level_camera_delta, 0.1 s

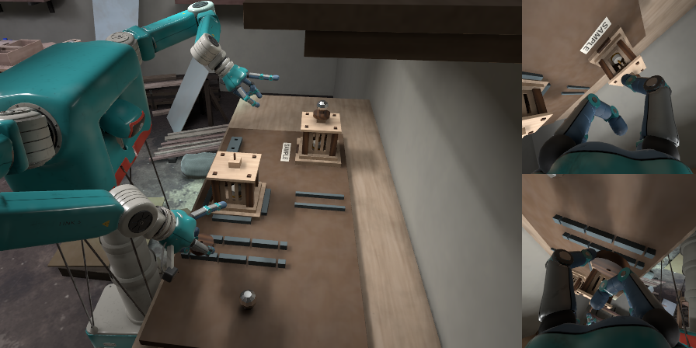R -137 558 514, 39 82 42, -73 0 68, 48, tips 0 -32 122, -17 0 79, 0 30 124, -93 0 111. L -16 454 1019, 70 71 -8, 12 -1 99, 50, tips 0 32 123, -17 0 79, 0 -32 123, -93 0 111. Camera 671, -1 59 81, 100 1 0

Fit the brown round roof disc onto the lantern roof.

R512478548500492500485t500509497i500500500m500486495r501500500 L500500500500500500499t500500500i500500500m500500500r498500498
